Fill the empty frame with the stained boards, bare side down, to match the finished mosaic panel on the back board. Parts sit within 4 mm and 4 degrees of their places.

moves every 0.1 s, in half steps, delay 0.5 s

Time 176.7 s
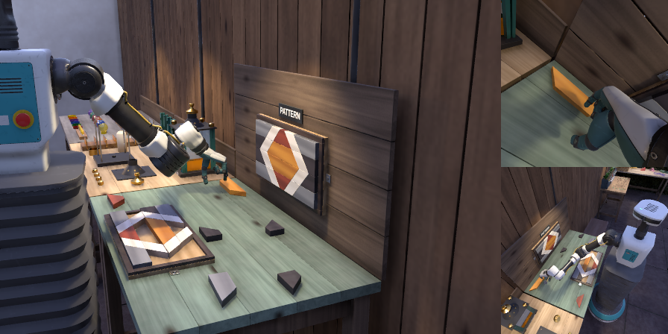C516 R464640710502600501589498546043t515507624i515586625m507543574r490540566l479539560e435593616

R537496538500510500500
R545500546500512497500
R547508548500512497500
R535514539500508497500
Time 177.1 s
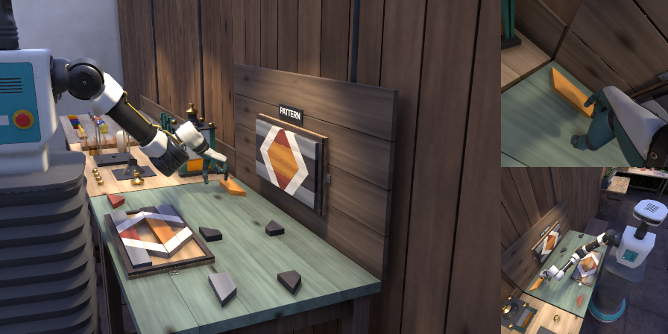C516 R465640711501600501589498545043t515507624i515586625m507543574r490540566l479539560e434593618

R523516525502506499500
R510512510
hold
hold
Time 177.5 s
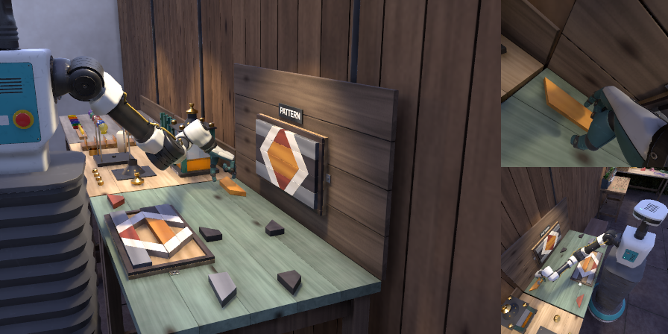C516 R474641720502600501592498539043t515507624i515586625m507543574r490540566l479539560e428590631

hold
hold
R499496498
R499498498t500504500i500496500
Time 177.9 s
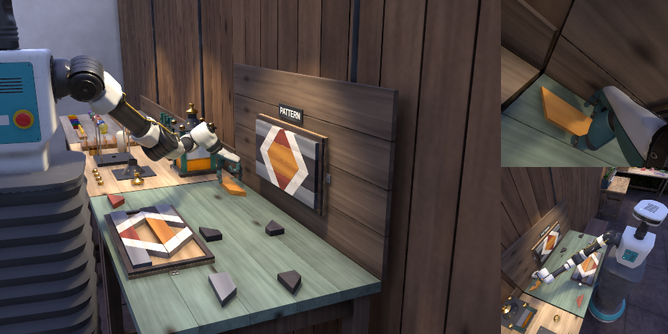C516 R477644724502600501593498536043t515507624i515586625m507543574r490540566l479539560e424587638

R498512497
R498526494t500504500i500496500
R498524494t500504500i500495500
R499510496i500495500
Rt500503500i500495500
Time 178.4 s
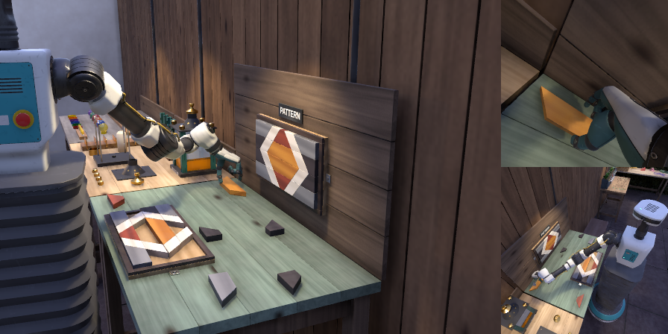C516 R477644724502600501593497536042t515507624i515586625m507543574r490540566l479539560e424587638

Rt500503500i500495500
Rt500504500i500494500
Rt501502500i501496500
Rt501511499i502489498m500500498r500500498l500501498
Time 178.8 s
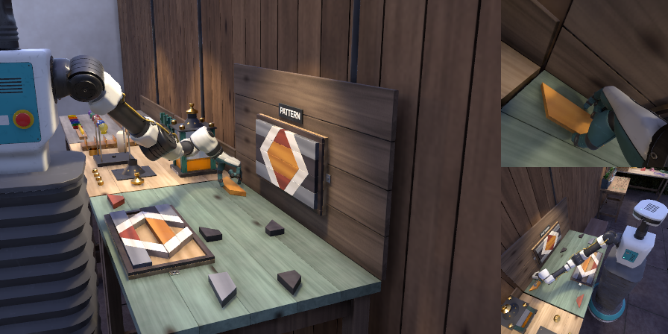C516 R477649723502600501593498536034t515512624i515580626m507543574r490540566l479539560e422587639

R498494497t502520497i503482496m500500497r500500497l501500497
R498488497t501522496i502479495m500500497l501500497
R498478497t501524495i502478494m500500497r500500497l501501497
R498464497m500500497r500500497l501500498
R496454498m500500497l500500498
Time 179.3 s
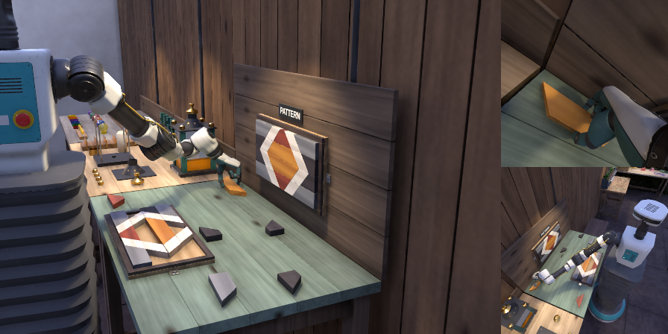C516 R477649723502600501593498536030t515514625i515575626m507543573r490540566l479539559e422587639

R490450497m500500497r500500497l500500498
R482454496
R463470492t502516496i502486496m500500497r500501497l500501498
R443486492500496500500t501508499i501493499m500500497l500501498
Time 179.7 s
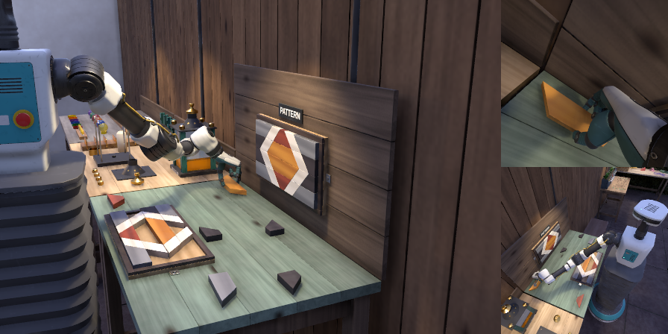C516 R477646723502600501593497536028t515516624i515574625m507543569r490540562l479540555e424587638

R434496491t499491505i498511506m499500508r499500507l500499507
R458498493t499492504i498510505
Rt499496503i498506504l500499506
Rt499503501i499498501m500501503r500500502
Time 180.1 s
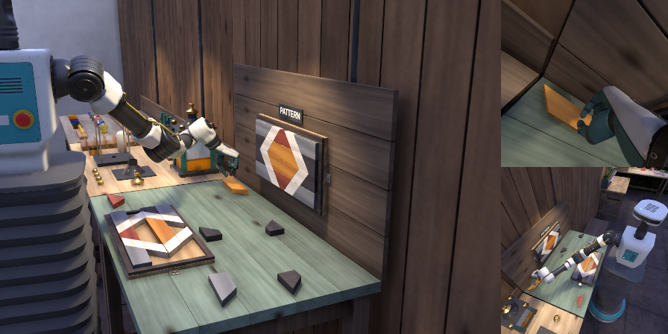C516 R474638723503600501593497536000t516538620i518552620m507543566r491540559l479540553e426588635

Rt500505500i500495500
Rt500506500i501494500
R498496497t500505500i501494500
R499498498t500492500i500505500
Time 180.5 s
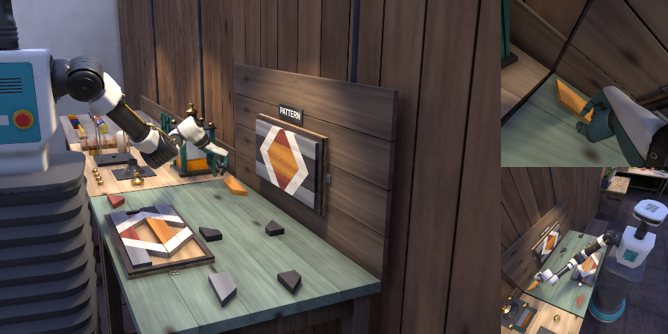C516 R466638722503600501593497538005t515532624i516561625m506543573r490540565l479539559e424592632

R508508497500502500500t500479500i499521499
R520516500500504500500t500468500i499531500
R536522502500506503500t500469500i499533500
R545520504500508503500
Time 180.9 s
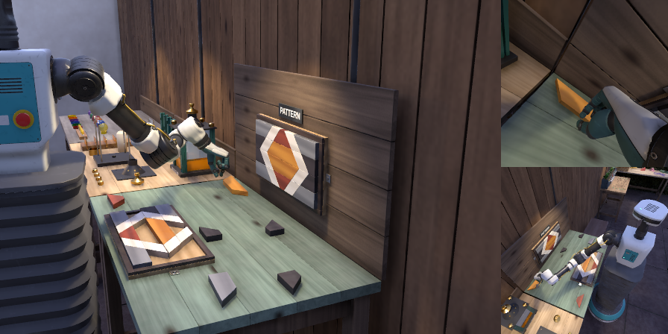C516 R466638722502600501593497538000t515539625i516555626m506544574r490540566l479539560e424592632

R542512504500508503500i500510499
R530502503498506501500
hold
hold
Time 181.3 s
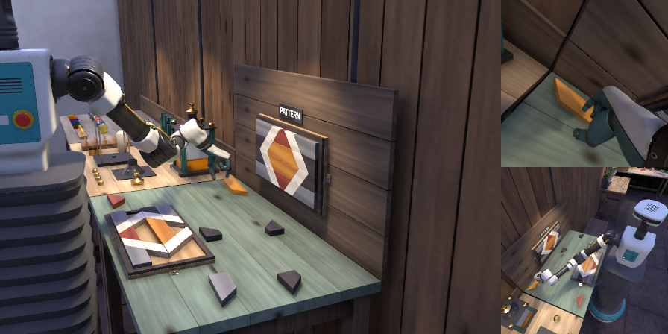C516 R469642723502600501593498536040t515509625i515584626m506544574r490540566l479539560e424590634

hold
hold
hold
hold
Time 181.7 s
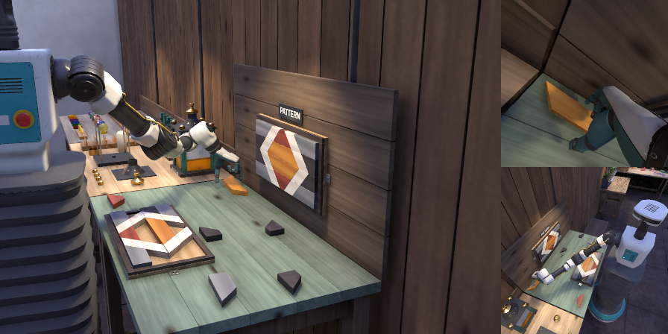C516 R476644724500600500595500532055t515499625i515594625m506544574r490540566l479539560e423586640

hold
R500500497501500502500
R503504498
R505514496
R500524497
R498522497
R495512496
